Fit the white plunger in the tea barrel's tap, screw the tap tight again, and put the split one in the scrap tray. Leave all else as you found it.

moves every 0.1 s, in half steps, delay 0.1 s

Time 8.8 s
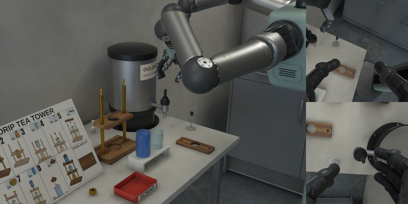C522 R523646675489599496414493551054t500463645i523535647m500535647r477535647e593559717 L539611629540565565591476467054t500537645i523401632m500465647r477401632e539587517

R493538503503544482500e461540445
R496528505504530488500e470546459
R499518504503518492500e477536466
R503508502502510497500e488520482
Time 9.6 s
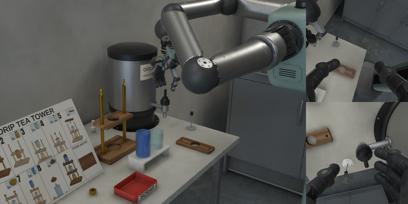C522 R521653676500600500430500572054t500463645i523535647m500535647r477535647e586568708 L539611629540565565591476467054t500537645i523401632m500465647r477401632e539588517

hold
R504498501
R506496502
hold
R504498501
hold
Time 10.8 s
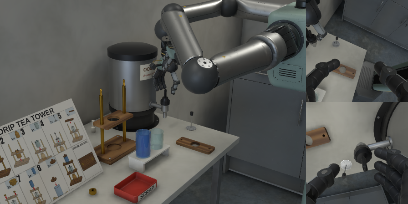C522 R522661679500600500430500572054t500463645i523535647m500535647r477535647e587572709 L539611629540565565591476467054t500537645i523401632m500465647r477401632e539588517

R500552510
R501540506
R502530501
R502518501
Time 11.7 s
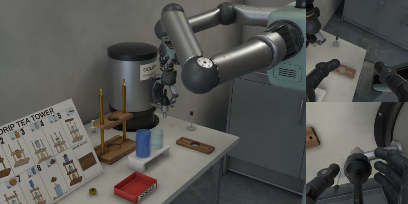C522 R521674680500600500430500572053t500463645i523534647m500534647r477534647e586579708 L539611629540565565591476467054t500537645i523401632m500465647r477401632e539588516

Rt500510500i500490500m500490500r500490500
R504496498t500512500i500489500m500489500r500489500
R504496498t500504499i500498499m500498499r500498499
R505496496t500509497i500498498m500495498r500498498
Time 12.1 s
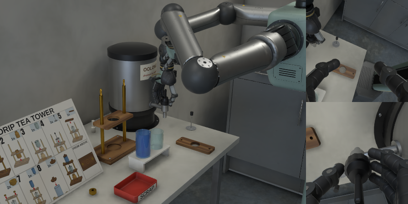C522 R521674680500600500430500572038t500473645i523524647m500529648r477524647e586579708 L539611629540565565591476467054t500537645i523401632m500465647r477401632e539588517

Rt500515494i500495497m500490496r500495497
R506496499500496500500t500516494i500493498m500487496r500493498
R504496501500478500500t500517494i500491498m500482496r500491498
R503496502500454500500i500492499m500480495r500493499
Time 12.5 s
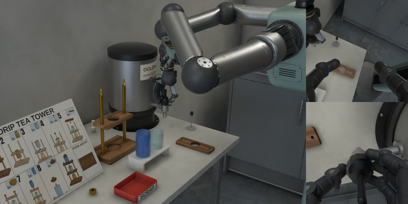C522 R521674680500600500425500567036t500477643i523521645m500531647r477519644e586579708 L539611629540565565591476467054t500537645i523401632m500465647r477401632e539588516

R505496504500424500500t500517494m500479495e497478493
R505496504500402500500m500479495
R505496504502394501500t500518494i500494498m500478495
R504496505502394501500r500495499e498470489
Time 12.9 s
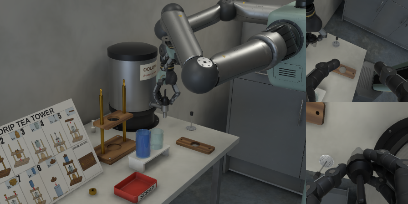C522 R521674680500600500400500506035t500477643i523518645m500530647r477518645e586574708 L539611629540565565591476467054t500537645i523401632m500465647r477401632e539587516

R504496505501394498500
R502496504501392498500
R502496504500394500500
R502496504500394500500t500517494i500496499m500479494
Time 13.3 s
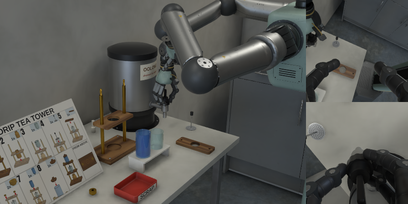C522 R521673681500600500426500432035t500477644i523518645m500530647r477518645e586567706 L539611629540565565591476467054t500537645i523401632m500465647r477401632e539588516

R500496503503394500500e496486482
R502496501503394500500t500515495m500480495r500496499e497498490
R502496501500394500500e496504492
R502496501500394500500e496508495
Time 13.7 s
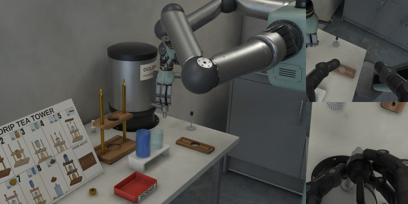C522 R521673681500600500488500401036t500476644i523518645m500530647r477518645e585565704 L539611629540565565591476467054t500537645i523401632m500465647r477401632e539588516

R502496501503394500500t500515495i500497499e496508492
R502496501503394500500e496508492
R500496500502392501500e495504489
R501496498500392500500t500514495m500481495e495504489
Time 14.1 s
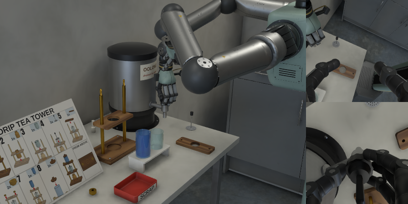C522 R520673681500600500571500429036t500476644i523518645m500530647r477518645e585566703 L539611629540565565591476467054t500537645i523401632m500465647r477401632e539588516

R503496500502394501500e496504492
R503498500502402501500e496508495
R503496500502438501500t500514496r500497499
hold
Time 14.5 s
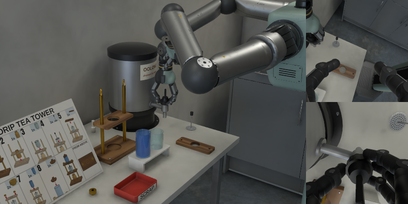C522 R520673680500600500599500485036t500476644i523518645m500529647r477518645e585566703 L539611629540565565591476467054t500537645i523401632m500465647r477401632e539588517

R503498502500496500500
hold
hold
R504498501t500510497i500498500m500487497r500498499
R507498500t500503499i500499500m500495499r500499500
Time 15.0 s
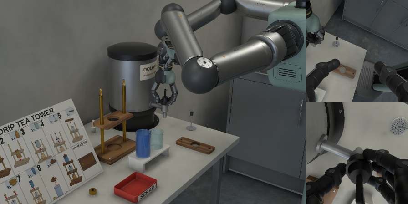C522 R520673680500600500599500490036t500476644i523518645m500529647r477517645e585566703 L539611629540565565591476467054t500537645i523401632m500465647r477401632e539588517

Rt500499500i500501500m500501500r500501500
R508498499
R510498497i500502500m500501500r500502500
R510500497500506500500t500500499i500502500m500501500
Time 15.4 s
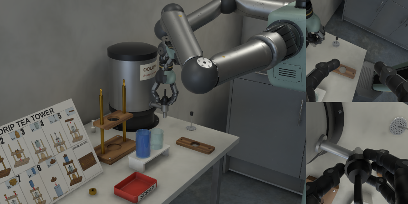C522 R520673680500600500599500490040t500472645i523519645m500530647r477518645e585566703 L539611629540565565591476467054t500537645i523401632m500465647r477401632e539588517

R508500499500542500500t500499499i500504500m500504500r500504500
R506500499500582500500t500495500i500509501m500506500r500510501
R506500502500598500500t500494500i500511501m500505499r500511501
R506500502497602500500t500494500i500509501m500502499r500509501
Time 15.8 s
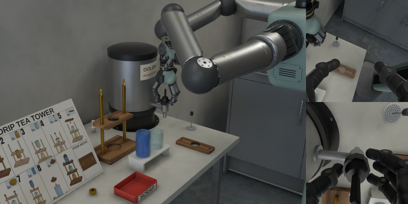C522 R521673680500600501582500443049t500468645i523526646m500535647r477526646e585570705 L539611629540565565591476467054t500537645i523401632m500465647r477401632e539588517

R502498501497600500500t500496500i500506501m500499499r500506501
R503498500500602500500t500499500m500498500
R503498500500602500500t500501500m500497500e497512498
R504498501499600502500i500501500m500498500e500502497
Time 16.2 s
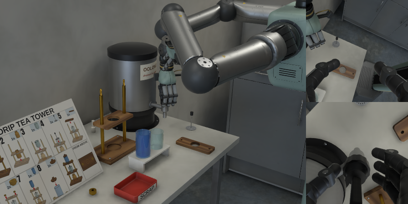C522 R521673680500600500519500402051t500465645i523532647m500534647r477532647e585575707 L539611629540565565591476467054t500537645i523401632m500465647r477401632e539587516

R502498501499600502500e498502496 Le498504503
R503500502500600500500e496504495
R504498501498600499500e497506493
R502494501499602502500e498496496
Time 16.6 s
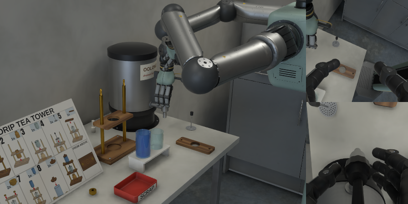C522 R521673680500600500446500416049t500466645i523532647m500533647r477532647e585575707 L539611629540565565591476467054t500537645i523401632m500465647r477401632e539588517

R503500500499602502500e498500496
R503498500499600502500e498504496
R504498501498600499500e496504495
R503498502498602499500e496504495
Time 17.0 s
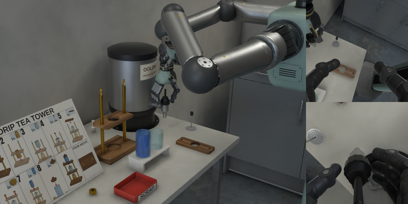C522 R521673680500600500403500477049t500466645i523532647m500533647r477532647e585575707 L539611629540565565591476467054t500537645i523401632m500465647r477401632e539587516

R503500500499600502500e498506499
R502498501499602502500
R503496502499602502500
R506500502500594500500e497518498
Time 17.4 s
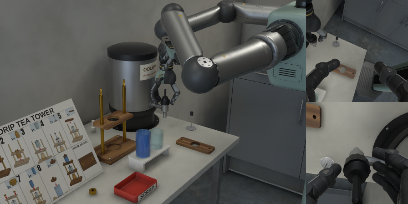C522 R521673681500600500414500551049t500466645i523532647m500533647r477532647e586578708 L539611629540565565591476467054t500537645i523401632m500465647r477401632e539587516

R504500501500558500500
R503498500500520500500
R503498500
hold
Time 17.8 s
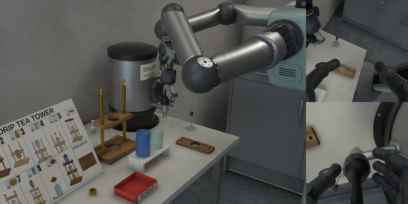C522 R521673681500600500430500572049t500466645i523532647m500533647r477532647e586579708 L539611629540565565591476467054t500537645i523401632m500465647r477401632e539587516

Rt500502500i500498500m500498500r500498500
R506498499t500505500i500495500m500495500r500495500
Rt500508500i500492500m500492500r500491500
R506498499t500510500i500495500m500490500r500495500
Rt500505500i500495500m500495500r500495500
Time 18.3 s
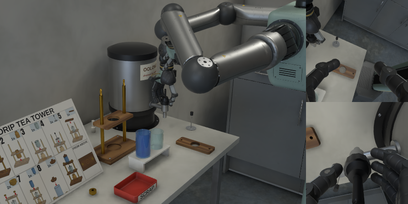C522 R521673680500600500430500571040t500470645i523527647m500528647r477526647e586579708 L539611629540565565591476467054t500537645i523401632m500465647r477401632e539587516

R507498497t500499500i500495500m500500499r500496500
R507498497500496500500t500507498i500497499m500494498r500496499
R506498499500478500500t500516495i500494498m500488497r500493498
R506498499500454500500t500522492i500491497m500485497r500490497
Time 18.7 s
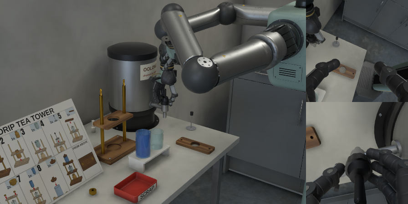C522 R521673680500600501428500569038t500474645i523522646m500530647r477522646e586579708 L539611629540565565591476467054t500537645i523401632m500465647r477401632e539587516

R504498501500426500500m500484496
R503496502500404500500t500520493i500491498m500480495r500493498
R503496502500396500500t500519493r500496499e497470490
R503496502500394500500t500518493
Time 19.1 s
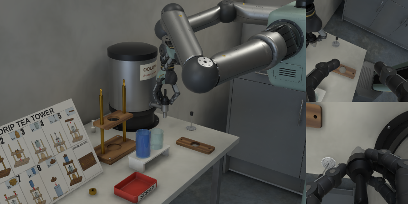C522 R522673681500600500401500517036t500477644i523520645m500530647r477516645e586574708 L539611629540565565591476467054t500537645i523401632m500465647r477401632e539587516

R504496501501392498500t500517494i500492498r500497499
R503496500501394498500t500516494i500493498m500481495
R503496500500392500500r500498499
R503494500500392500500t500516495m500482496e496470478
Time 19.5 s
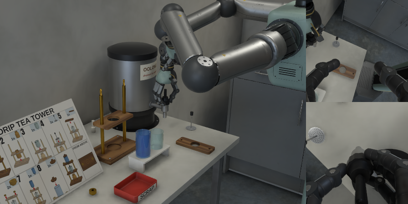C522 R521673681500600500420500440036t500477644i523520646m500530647r477516645e586568706 L539611629540565565591476467054t500537645i523401632m500465647r477401632e539587516

R504494498501394498500t500515495i500494499e496476478
R504494498503392500500e496492485
R504494498500394500500i500495499e497498493
R506494499500392500500t500515495m500483496r500499500e498502496
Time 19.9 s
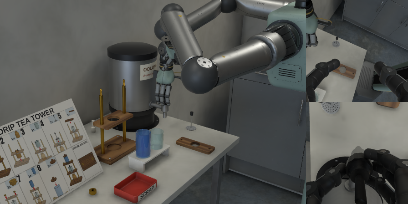C522 R520673681500600500489500401036t500476644i523519646m500530647r477516645e585565704 L539611629540565565591476467054t500537645i523401632m500465647r477401632e539587516

R506494499503394500500t500514495i500496498m500484496e496506492
R504494498503394500500e495506489
R504494498501394498500i500497499e497504493
R506494499500394500500t500514496m500485497r500501500e496504492
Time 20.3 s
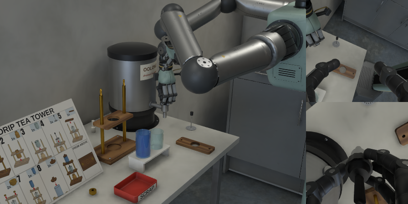C522 R520673681500600500564500423036t500476645i523519646m500529647r477516645e585565703 L539611629540565565591476467054t500537645i523401632m500465647r477401632e539587516

R507494497502394501500e495500489 L504498501
R507494497502400501500e496504492
R506494499502436501500t500514495r500499499
Ri500498499m500487496
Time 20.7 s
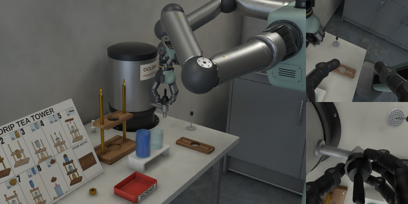C522 R520673680500600500599500487036t500475645i523519646m500529647r477517645e585565703 L539611629540565565591476467054t500537645i523401632m500465647r477401632e539587516

Rt500513496m500487497r500499500
hold
Rt500510497i500499500m500490498
Rt500503499m500497499
R506496502t500499500i500501500m500501500
R507498500r500501500
R507500500m500501500r500502500
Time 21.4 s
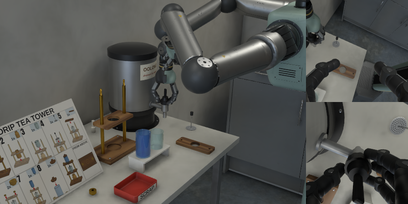C522 R520673680500600500600500491039t500473645i523520646m500529647r477516645e585565703 L539611629540565565591476467054t500537645i523401632m500465647r477401632e539587516

R509500501t500500499i500502500m500501500
R508500503500508500500t500498500i500504500m500504500r500504500
R506500502500542500500t500495499i500509500m500506499r500510500
R504500501500580500500t500494499i500510500r500513501
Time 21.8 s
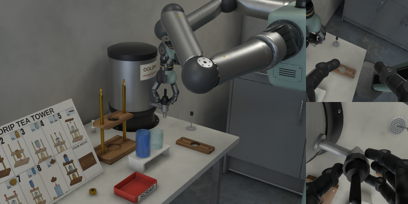C522 R521673680500600500599500484044t500469645i523522646m500531647r477519645e585566704 L539611629540565565591476467054t500537645i523401632m500465647r477401632e539587516

R503500502498600499500m500502499
R502498504497602500500t500498500i500505501r500507502
R503498502499600502500m500498500r500504501
R503498500500602500500t500501500m500498500
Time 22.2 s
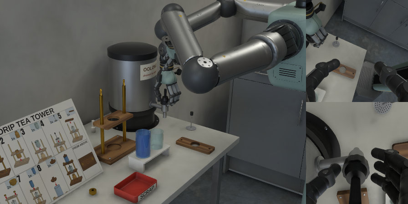C522 R521673680500600500563500422052t500465645i523531646m500535646r477531646e586573707 L539611629540565565591476467054t500537645i523401632m500465647r477401632e539587516

R503500500500600500500e496518495
R502498501500600500500t500501500e496508495
R504498501500600500500e497502490
R504498501499602502500e499504494
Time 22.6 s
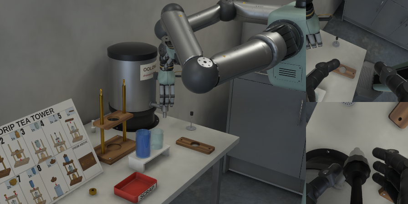C522 R521673680500600500491500400050t500465645i523532647m500533646r477532646e585575707 L539611629540565565591476467054t500537645i523401632m500465647r477401632e539588516

R502498501499600502500e498504496
R503498502497602500500e499500492
R504498501497602500500e499502494
R503496500499600502500e498504499
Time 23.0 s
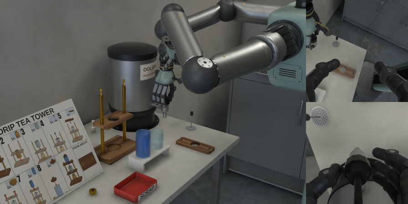C522 R521673680500600500424500435050t500466645i523532647m500533646r477532646e586575707 L539611629540565565591476467054t500537645i523401632m500465647r477401632e539588517

R504498501500600500500e496502495
R503500502500602500500e496506495
R502498501499602502500e499506494
R502498501499600502500e498506499
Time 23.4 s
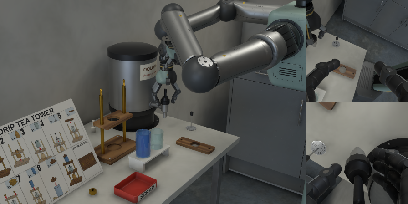C522 R521673680500600500400500505050t500466645i523532647m500533646r477532646e585576707 L539611629540565565591476467054t500537645i523401632m500465647r477401632e539588517

R502496501499600502500
R504498501497594500500
R504500501498560499500
R504500501500520500500
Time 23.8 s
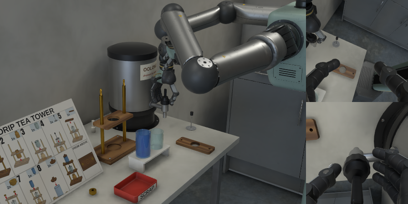C522 R521673681500600500427500569050t500466645i523532647m500533646r477532646e586579708 L539611629540565565591476467054t500537645i523401632m500465647r477401632e539588516

hold
R503498500
R503498500500500500500
hold
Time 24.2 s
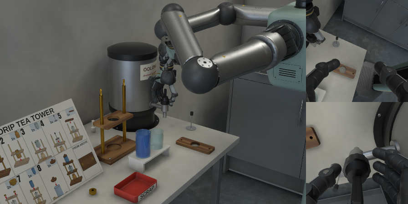C522 R521673681500600500430500571050t500466645i523532647m500533646r477532646e586579708 L539611629540565565591476467054t500537645i523401632m500465647r477401632e539587516

R504498501t500501500i500498500m500499500r500498500
Rt500505500i500494500m500495500r500495500
R506498499t500508500i500491500m500492500r500492500
Rt500510500i500495500m500489500r500495500
R507498497t500505500i500495500m500495500r500495500
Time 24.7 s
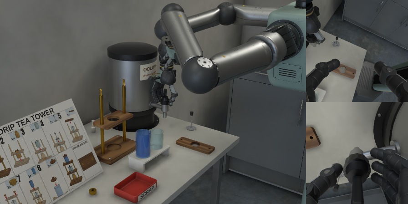C522 R521673680500600500430500571043t500469645i523528647m500529646r477528646e586579708 L539611629540565565591476467054t500537645i523401632m500465647r477401632e539588516

Rt500499500i500496500m500501500r500495500
R507498497500496500500t500507498i500496499m500494498r500497499
R506498499500478500500t500515495i500493498m500488497r500494498
R504498501500454500500t500522492i500490496m500485496r500491497
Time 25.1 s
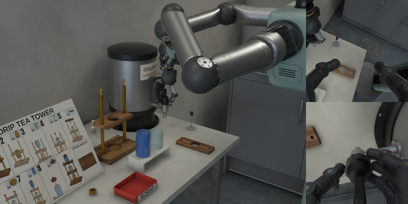C522 R521673680500600500428500569038t500474644i523522646m500530647r477522646e586579709 L539611629540565565591476467054t500537645i523401632m500465647r477401632e539587516

R504496501500424500500m500485496e497478490
R503496502502402501500t500520493i500491498m500482496r500493499
R503496502502394501500t500519493i500491498m500481495r500496499
R503494502500392500500
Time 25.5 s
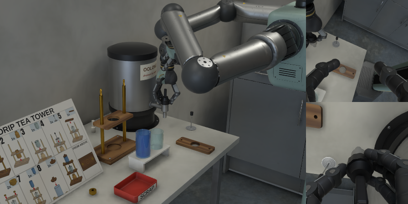C522 R522673680500600501401500516035t500477644i523520646m500530647r477516645e586574708 L539611629540565565591476467054t500537645i523401632m500465647r477401632e539587516

R503496502501392498500t500518494m500481496r500498500e496470482
R503496502501394498500t500517494i500492497r500498499
R503494502500392500500t500516495i500493498m500482496
R503494500500392500500t500515495r500498499
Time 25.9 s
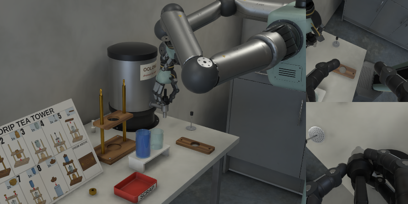C522 R521673681500600500421500439036t500477644i523519646m500530647r477516645e586567706 L539611629540565565591476467054t500537645i523401632m500465647r477401632e539587516

R503494500501394498500t500514495i500494498m500483496r500499499
R503494500503392500500m500484496r500499500e496490485
R503494500502392501500t500513496i500495499e496504492
R503494500500392500500r500499500e496506492
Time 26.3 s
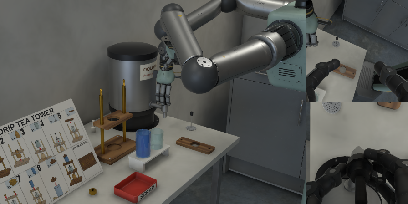C522 R520673681500600500490500400036t500477644i523519646m500530647r477517645e585565704 L539611629540565565591476467054t500537645i523401632m500465647r477401632e539587516

R504494498501392498500e496508492
R504494498503392500500i500496499m500485497e496506492
R504494498502394501500t500513496m500486497r500501500e497500493
R504494498500392500500t500512496i500497499m500487497e496506492
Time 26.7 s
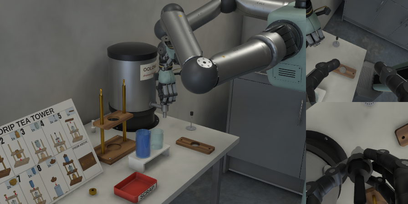C522 R520673681500600500566500425036t500476645i523519646m500529647r477516645e585565703 L539611629540565565591476467054t500537645i523401632m500465647r477401632e539587516

R504494498501392498500t500511496e496508492
R504494498502400501500i500498499m500488497
R506494499502438501500
hold
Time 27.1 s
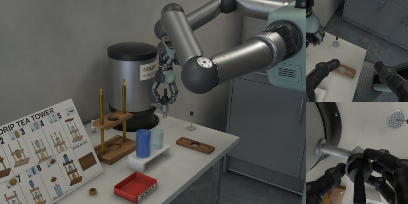C522 R520673680500600500599500484036t500475645i523519646m500529647r477517645e585565702 L539611629540565565591476467054t500537645i523401632m500465647r477401632e539587516

R504494501500498500500
Rt500513496i500497499m500488497r500499500
Rt500510497i500498499m500491498
R506496502t500503499i500499500m500497500
Rt500499500i500501500m500501500r500501500
